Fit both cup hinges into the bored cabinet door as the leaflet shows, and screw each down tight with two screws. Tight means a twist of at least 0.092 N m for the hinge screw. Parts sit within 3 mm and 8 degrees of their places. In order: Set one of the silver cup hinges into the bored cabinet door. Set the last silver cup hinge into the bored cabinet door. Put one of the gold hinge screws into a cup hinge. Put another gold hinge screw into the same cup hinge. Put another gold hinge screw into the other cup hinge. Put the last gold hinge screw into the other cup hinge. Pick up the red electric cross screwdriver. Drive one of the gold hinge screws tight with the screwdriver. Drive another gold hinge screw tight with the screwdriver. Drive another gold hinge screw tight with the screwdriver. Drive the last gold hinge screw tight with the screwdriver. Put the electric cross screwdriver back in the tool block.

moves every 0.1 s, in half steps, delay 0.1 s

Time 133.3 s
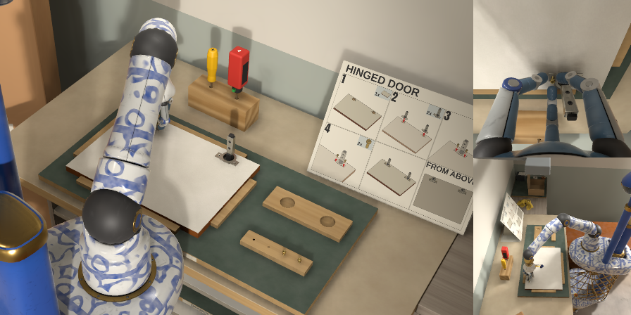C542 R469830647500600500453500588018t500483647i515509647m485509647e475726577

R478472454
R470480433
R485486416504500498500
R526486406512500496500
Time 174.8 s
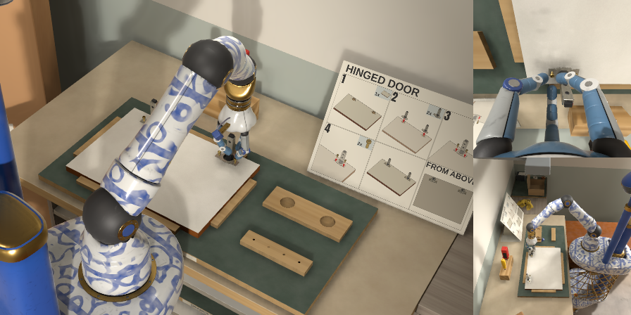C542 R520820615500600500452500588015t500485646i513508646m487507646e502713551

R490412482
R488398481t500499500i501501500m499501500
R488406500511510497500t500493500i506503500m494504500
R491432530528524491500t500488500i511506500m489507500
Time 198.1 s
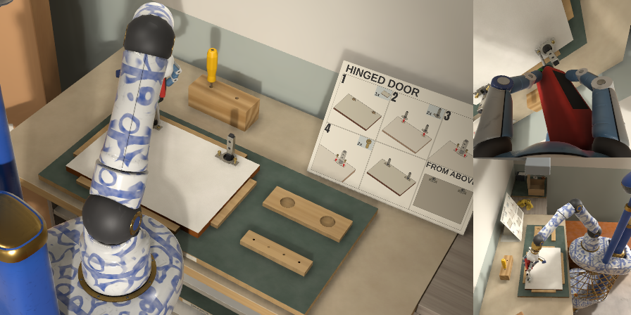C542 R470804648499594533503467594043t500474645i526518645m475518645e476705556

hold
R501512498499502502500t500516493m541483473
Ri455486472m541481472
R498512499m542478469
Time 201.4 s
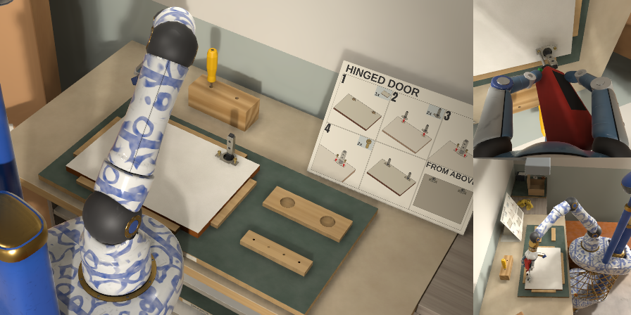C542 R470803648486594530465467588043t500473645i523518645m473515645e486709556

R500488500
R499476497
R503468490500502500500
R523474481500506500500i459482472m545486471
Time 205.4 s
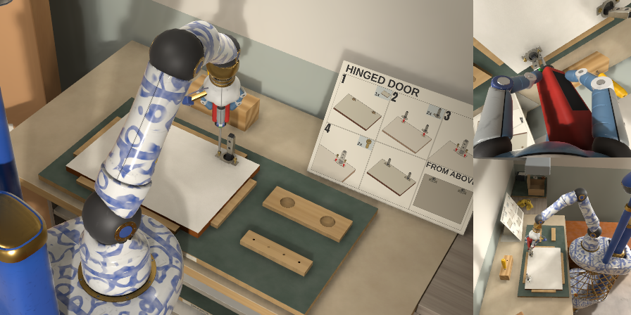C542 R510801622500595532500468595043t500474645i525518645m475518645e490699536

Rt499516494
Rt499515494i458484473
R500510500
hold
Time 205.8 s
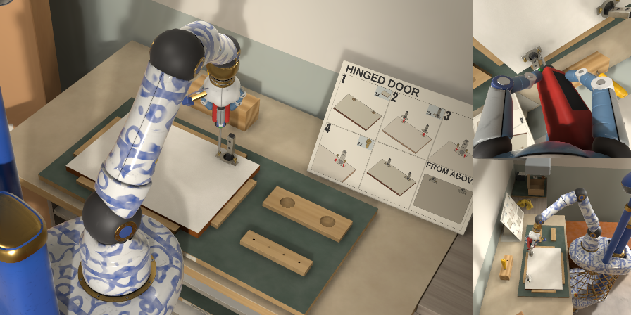C542 R510801622500595532500468595043t500474645i525518645m475518645e490699536

R498510499t499515494
R498510499499502502500t499515494
Rt499515494
R501510498t499515494
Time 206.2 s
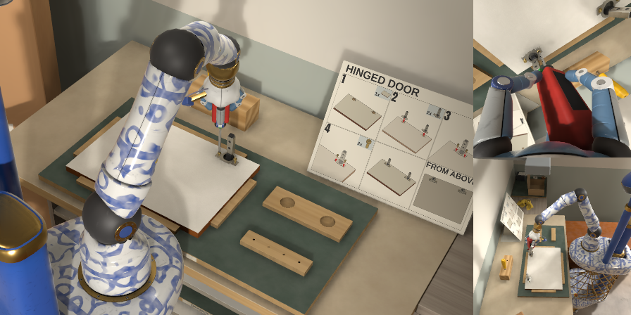C542 R510802622500595532501468595043t500474645i525518645m475518645e490699536

Rt499515494
R500510500t499515494
Rt499515494
R498510499t499515494
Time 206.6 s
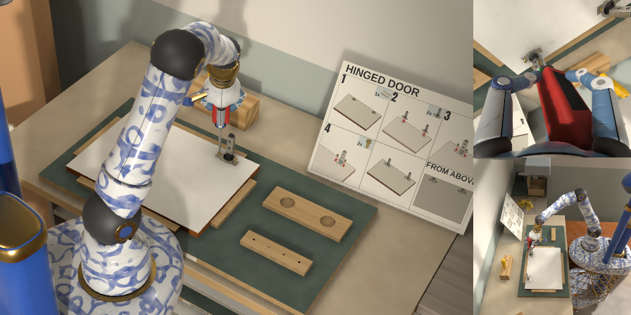C542 R511802622500595532501468595043t500474645i525518645m475518645e490700537

R498510499t499515494
R500510500498502499500t499515494
R500510500t499515494
Rt499515494
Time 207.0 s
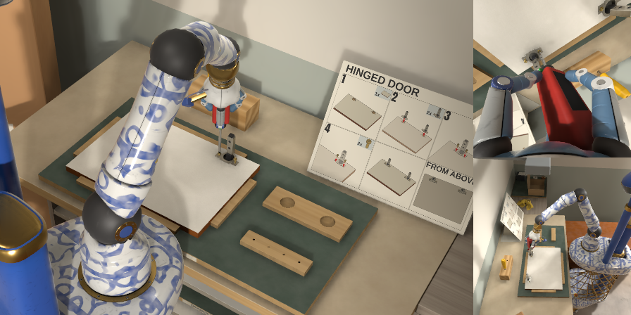C542 R510802622501595532501468595043t500474645i525518645m475518645e490699537

R500510500t499515494
R500510500t499515494
R500510500t499515494
Rt499515494
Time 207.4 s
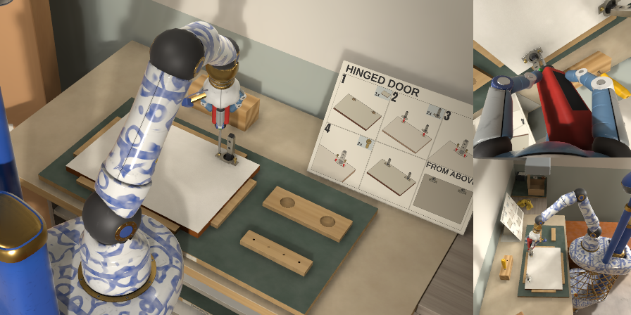C542 R510803622501595532501468595043t500474645i525518645m475518645e490700537

R500510500t499515494
Rt499515494
R500510500499502502500t499515494
R500510500t499515494
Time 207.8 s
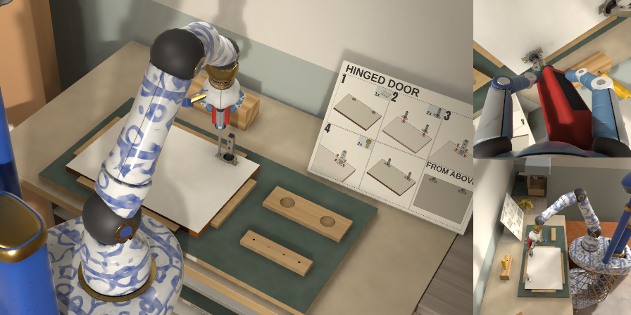C542 R510803622501595532502468595043t500474645i525518645m475518645e490700537

R501510498t499515494
Rt499515494
R498512499t499515494
Rt499515494
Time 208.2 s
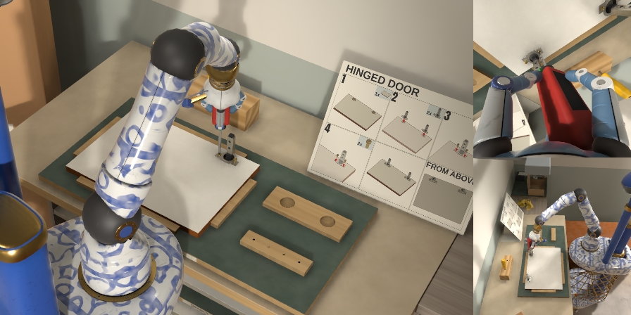C542 R510803622501595532502468595043t500474645i525518645m475518645e490700537

R500510500t499515494
Rt499515494
R500510500500502500500t499515494
Rt499515494m544484471
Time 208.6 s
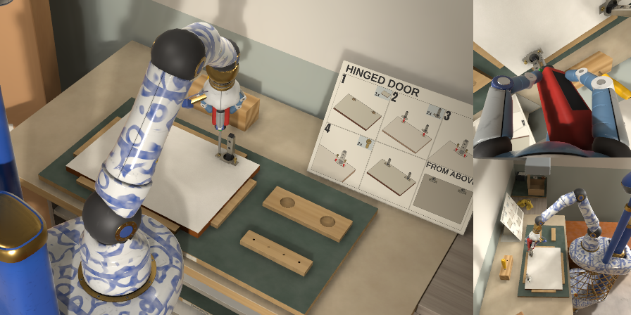C542 R510804622501595533503467594043t500474645i526518645m475519645e490700537

Rt499515494
R500512500t499514494m543482470
Rt499514494m543480469
Ri454487473m543478468
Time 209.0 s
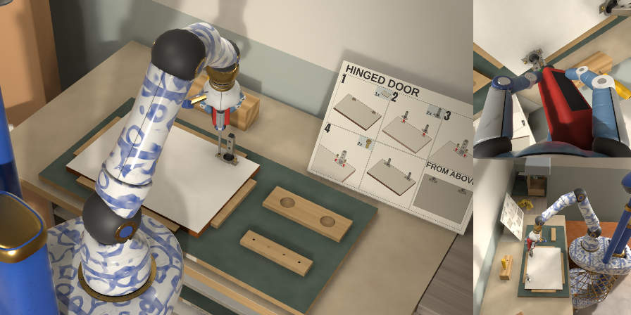C542 R511804622500595533502467595043t500475645i530514645m480523645e491700537

R499510502498504499500t499514494m541476467
Ri451491473m539474468
R500498500500500500500m537475469
hold
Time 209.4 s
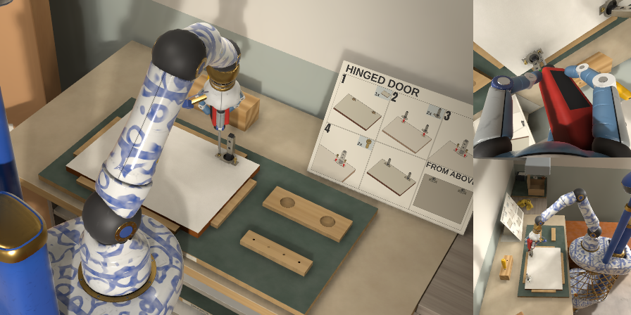C542 R510804622499595532500468595043t500474645i531513645m481522645e491700537

Rt500516494m538474468
R500500500
hold
Rt500517493i450492473m537474468
R503500499501492498500
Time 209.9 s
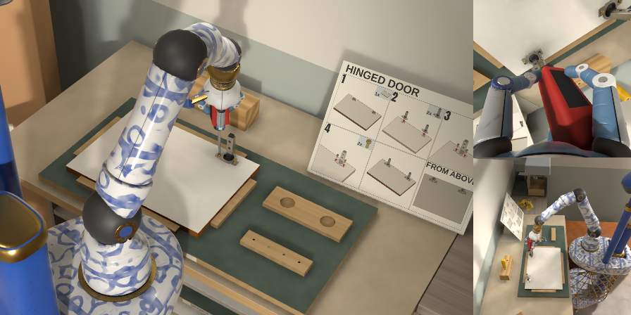C542 R510804622499595532500468595043t500474645i531513645m481521645e491700537

R504498500503478499500m537473468
R506498501502470501500t500518492m537474469
R506498501501468498500m536477473
R503500502501468498500
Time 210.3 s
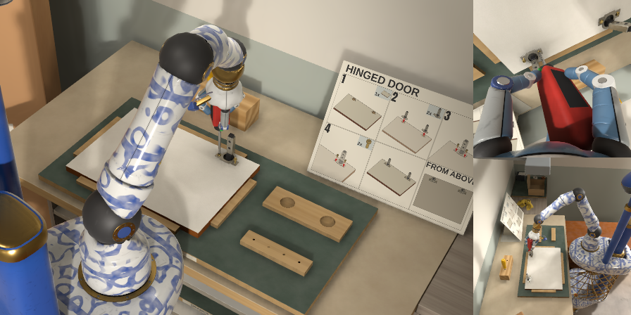C542 R511803622492595531479468593042t500473645i526516645m475515645e496702536

R500500500502468501500i455487471m540482473
R502500501502474501500i457484471m542483472
R500500500502482501500
R499500502500490500500m544485472
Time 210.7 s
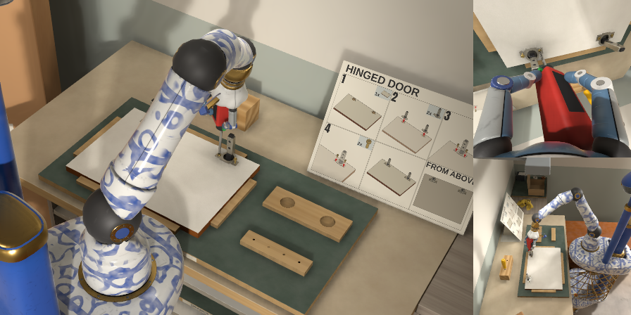C542 R511804622487595529463468587042t500473645i523518644m472514645e501704536

R500500500
hold
Ri459484473
hold
R500496500i459483473m545486472
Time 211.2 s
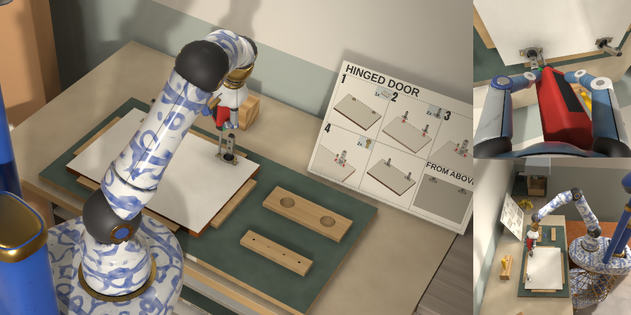C542 R511804622487595529460468586042t500473645i523518645m472514645e501705536

R500490500
R498480499
R499474495
R501476482499508502500
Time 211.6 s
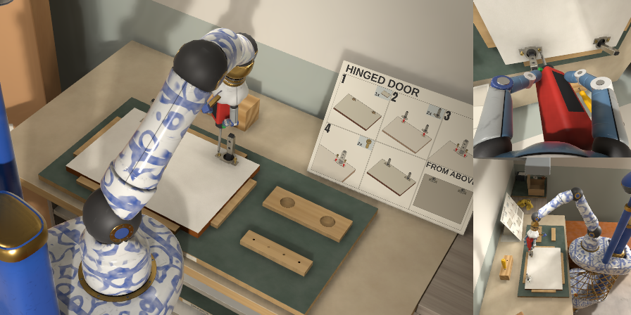C542 R511800622487595529461468586042t500473645i523517645m473515646e500703535

R504480470499522502500m545487471
R513486466500534500500
R525494471500540500500t499518492i460483473
R533498485499538502500t499518492
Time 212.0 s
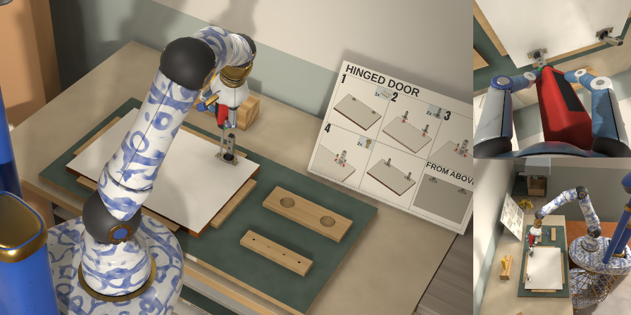C542 R514798616493595531481468593042t500473645i524517645m473515646e494699530

R532500498499530502500t499518492
R524500503500522500500t499518492m545487471
R517500503500514500500t499518492
R511498502500508500500
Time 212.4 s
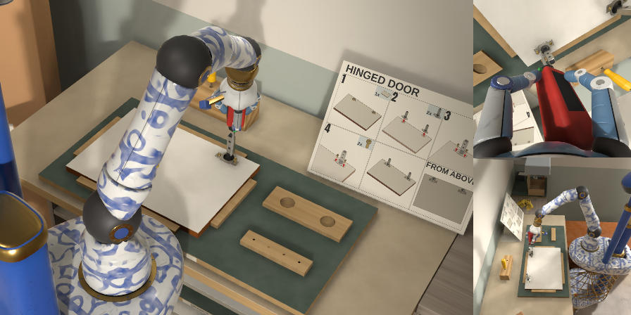C542 R520798616497595532499468595042t500473645i524517645m473516646e493699531

Rt499518492i460484474
R500496500501500498500t499518492
Rt499518492
Rt499518492i459484474m545487470
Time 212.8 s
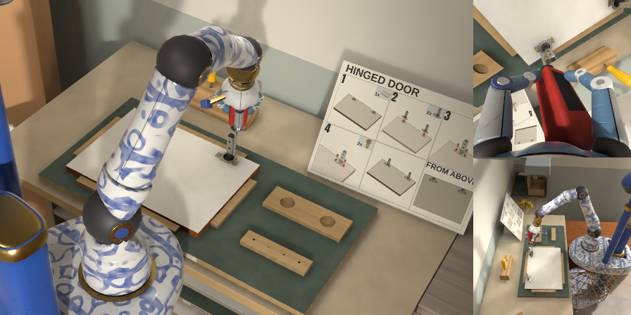C542 R521798616498595532500468595042t500473645i524517645m474516646e493699531

Rt499518492
Rt499518492
Ri459485474
hold
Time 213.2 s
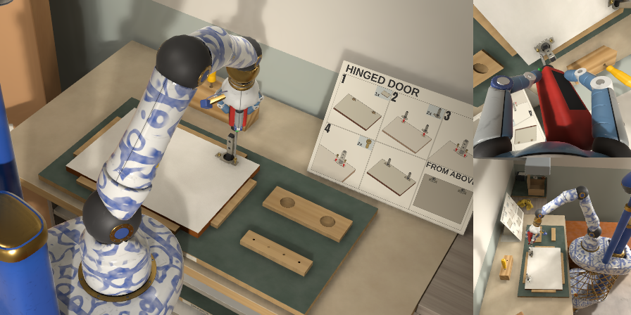C542 R521798616498595532500468595042t500473645i525516645m474517645e493699531

Rt499517493
Rt499517493
R499502497t499517493
R499504497499500497500t499517493
R501506498t499517493
R501504498t499517493
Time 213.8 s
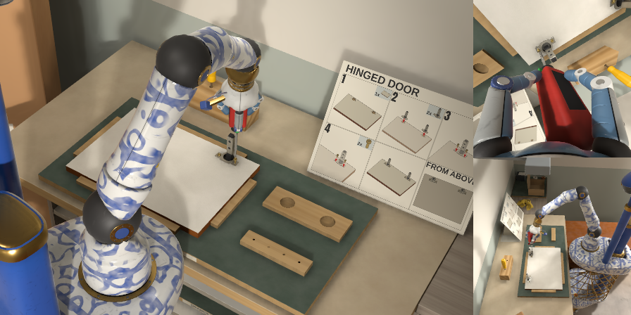C542 R521799616500595532499468595042t500473645i525516645m474517645e493699531

R501504498t499517493
Rt499517493
Rt499517493
Rt499517493
Rt499517493
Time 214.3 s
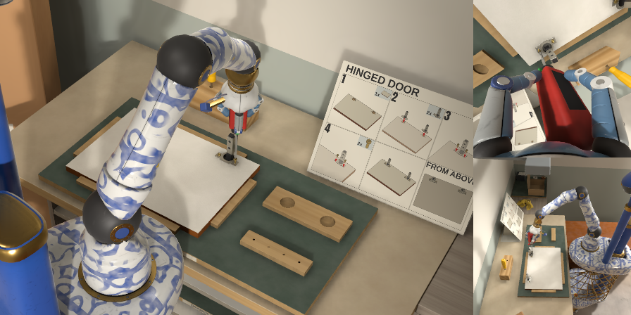C542 R521800616500595532499468595042t500473645i525516645m474517645e493699531

Rt499517493
Rt499517493i458486474
R500502500t499517493
R500506500t499517493m544486471
R498506499t499517493
R499506497t499516493
R500508500t499516493
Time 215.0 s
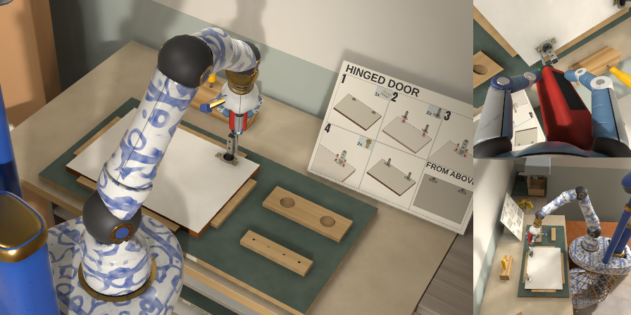C542 R521801616500595532499468595042t500473645i525517645m474517645e494699532

R500510500t499516493
Rt499516494
R499510497499502502500t499515494
Rt499515494
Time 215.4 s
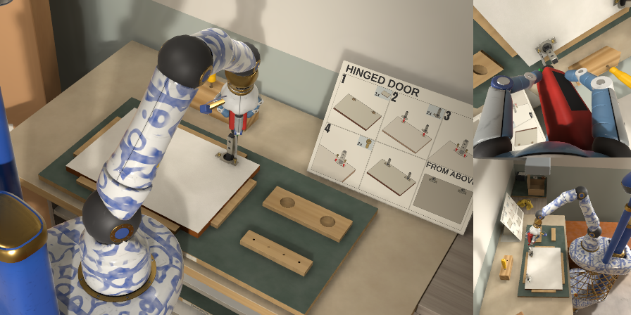C542 R521801616500595533500467595042t500474645i526517645m475518645e494699532

Rt499515494
Rt499515494
R500510500t499515494
Rt499515494
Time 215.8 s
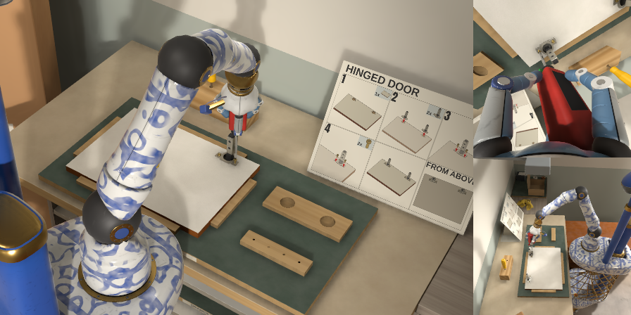C542 R521801616500594533500467594042t500474645i526517645m475518645e494699532

Rt499515494
R500510500t499515494
Rt499515494
R500510500498502499500t499515494
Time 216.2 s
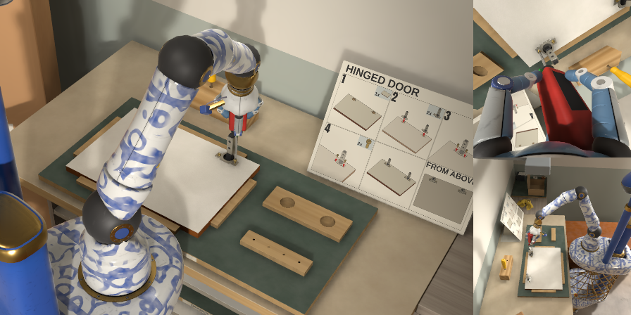C542 R521802616500595533500467595042t500474645i526517645m475518645e494700532

Rt499515494
R498510499t499515494
Rt499515494
Rt499515494
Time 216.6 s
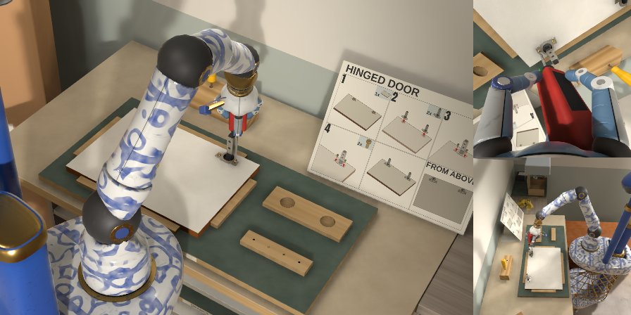C542 R521802616500595533501467595042t500474645i526517645m475518645e494699532

R500510500t499515494
R500510500t499515494
R500510500499502502500t499515494
Rt499515494
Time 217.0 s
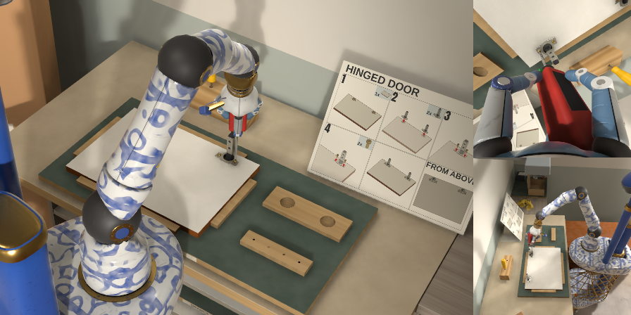C542 R521802616500594533501467594042t500474645i526517645m475518645e494700532

R498510499t499515494
R498510499t499515494
Rt499515494
R500510500t499515494
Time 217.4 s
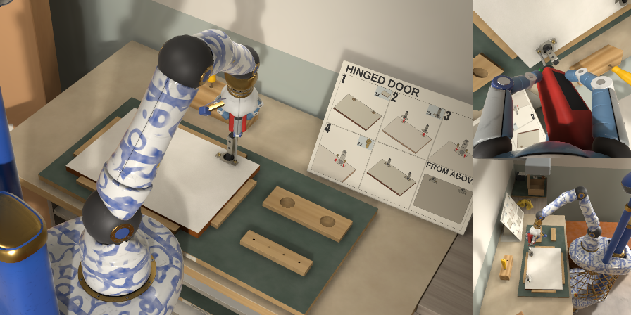C542 R521803616500594533502467594042t500474645i526517645m475518645e494700532

Rt499515494
R498510499t499515494
R498510499t499515494
R500510500t499515494
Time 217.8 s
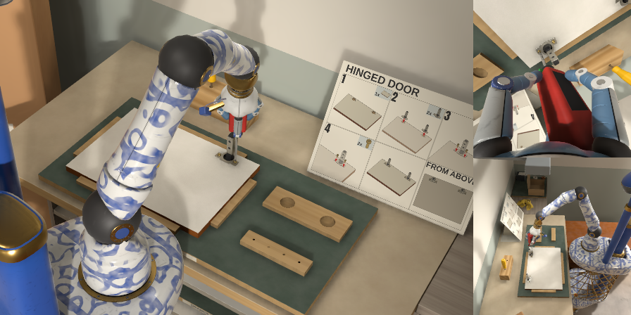C542 R521803616500594533502467594042t500474645i526517645m475518645e494700532

R500512500t499515494
R500510500498502499500t499515494
R498510499t499515494
Rt499515494
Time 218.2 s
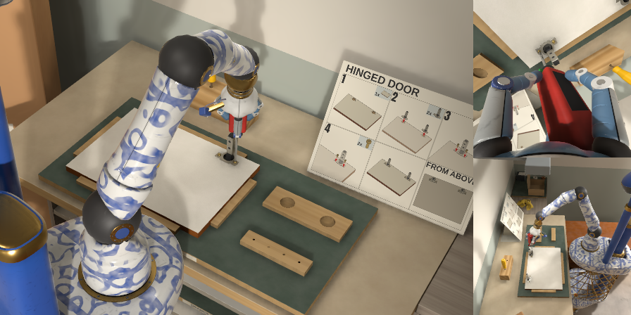C542 R521803616501594533502467594042t500474645i526517645m475518645e494700533

R501510498t499515494
R501510498t499515494
R500510500499502502500t499515494
Rt499514494
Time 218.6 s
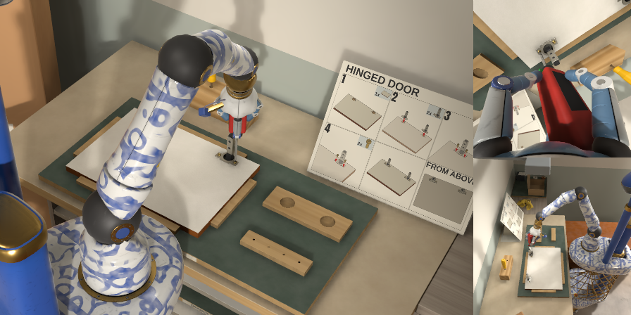C542 R521804616501594533502467594043t500474645i526517645m476519645e494700533

R501512498t499514494
Rt499514494m543482470
Rt499514494m543480468
Rt499514495m543477467
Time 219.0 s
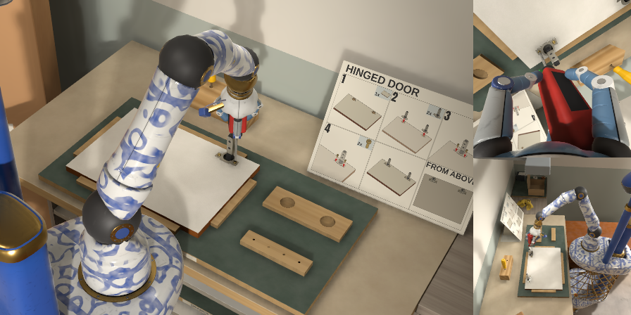C542 R521804616500594533502467594043t500475644i529514645m479523645e495700533

Rt499514495i453489474m541475466
Rt499514495i451492474m539473466
Rt499514494m537474468
R502498501500500500500t499515494
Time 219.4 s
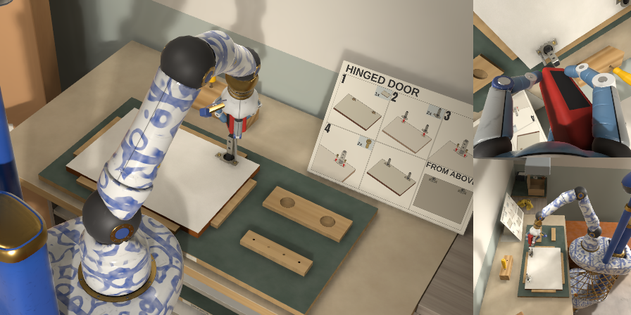C542 R521804615499595532501468595043t500475645i531512645m482523645e495700533

Rm537473468
Ri450493473m538472466
R500500500
Rt500517493m537473467
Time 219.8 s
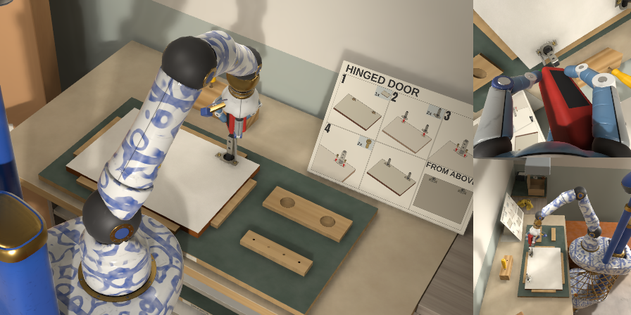C542 R521804616498595532500468595043t500474645i531512645m481522645e495700532

R502500501501500498500
R504498500501486498500
R506498501503474499500m537472467
R506498501503470499500t500518492m536474469
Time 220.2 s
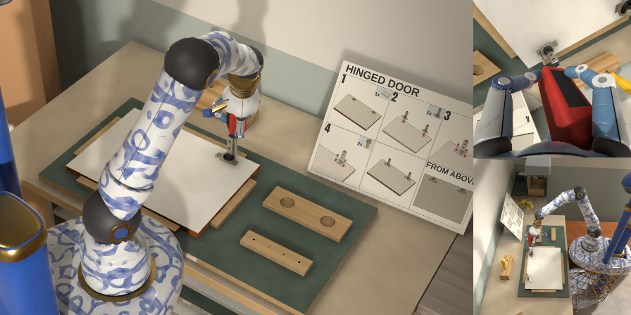C542 R521804616495595532488468594042t500473646i529514645m479518645e498702532

R506498501503468499500m536477472
R503500502502468501500t500520491i454489472m538480472
R502500501500470500500
R500500500500478500500
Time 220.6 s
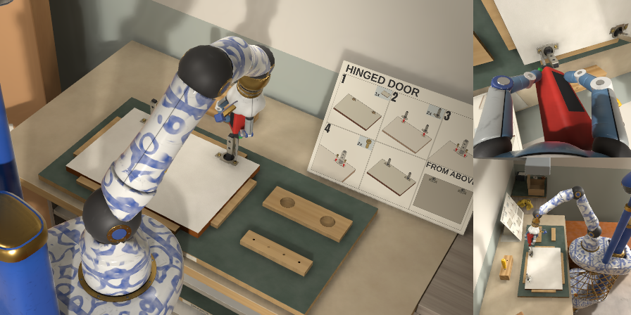C542 R522804616487595529464468588042t500473645i522518645m471514645e504705531

R499498502502484501500i459485473m544484472
hold
hold
Rt500519492i460484473m545485471
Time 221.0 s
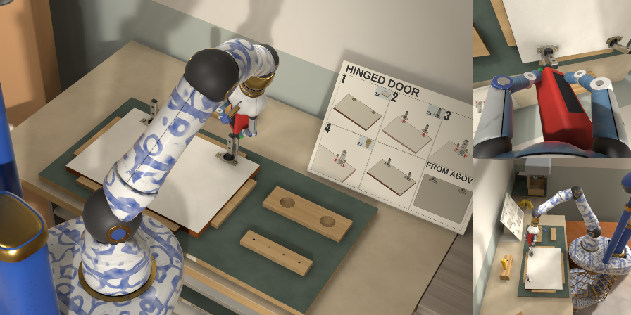C542 R522804616485595529460468586042t500473645i522518645m471514645e505706531

hold
hold
R498494499
R498486499t499519492i460483473m545486471
R500476500
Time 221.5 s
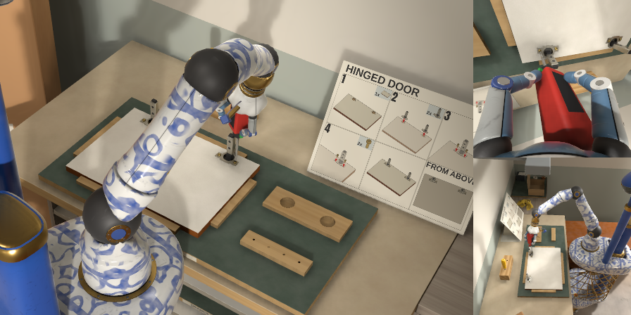C542 R522803616485595529460468586042t500473646i522517645m472514645e505705531

R501466498
R501450498
R499436502t499518492i460483473m546486470
R500422512500506500500
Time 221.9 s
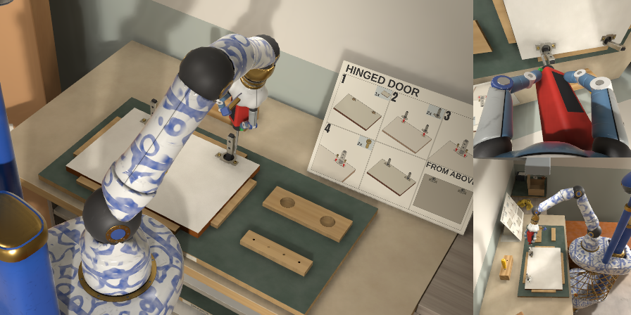C542 R522794616485594529460467586042t500473646i523517645m472514645e501702529

R499422532498518499500
R496444572494538499500t499518492i461484474m546487470
R496470607493556500500
R497494622496566500500
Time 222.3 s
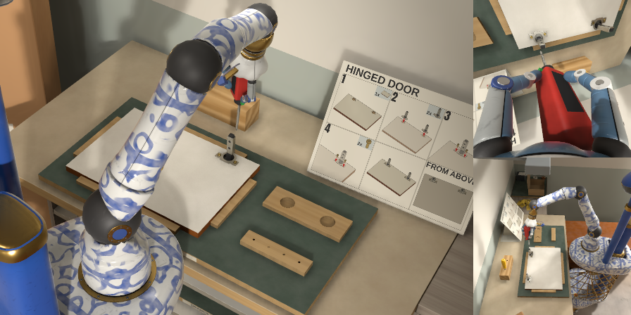C542 R521780627492595529479470593042t500473645i524516645m473515645e497704538

R496510619499568497500t499518492
R494524615500568496500t499518492
R495534609503564495500t499518492
R496538596505552496500t499518492
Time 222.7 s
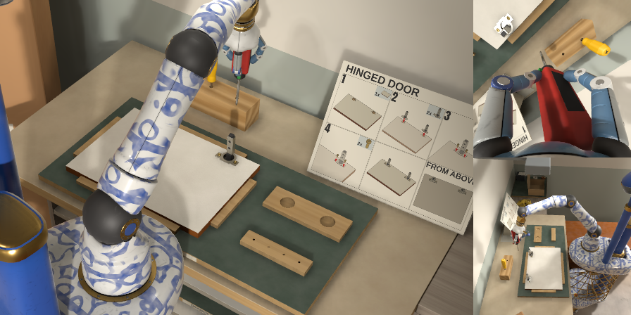C542 R521784656509596527532472590042t500473645i524516645m473516645e493716561

R496536580507542497500t499518492
R499532560507532497500t499517492i460485475m545486470
R498526546505524496500t499517492
R500516531504518498500t499517493
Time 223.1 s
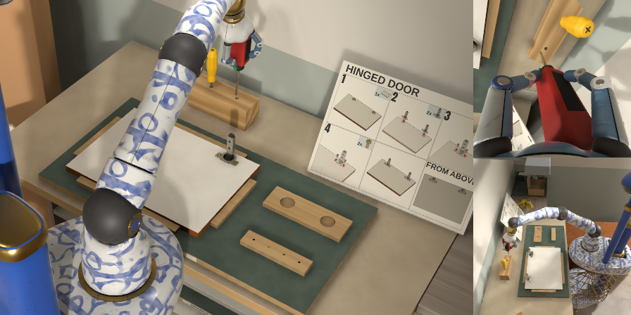C542 R521791670517595526554469578042t500473645i524516645m474517645e489730575

R499510518504510498500t499517493i459485474
R500504507t499517493
Rt499517493
Rt499517493
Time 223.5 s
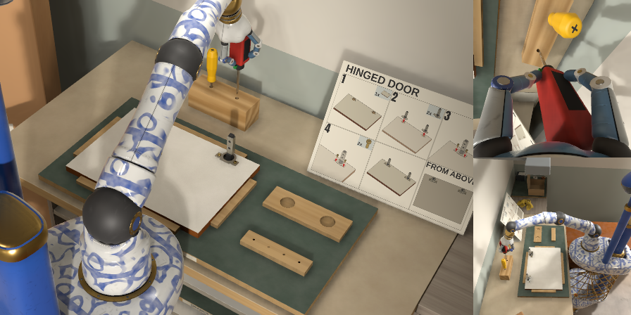C542 R521793673519595527557467576042t500473645i525516645m474517645e488733577

Rt499517493
Rt499517493m545486470
Rt499516493
Rt499516493
Rt499516493i459486475
Rt499516493
Rt499516493i459486474
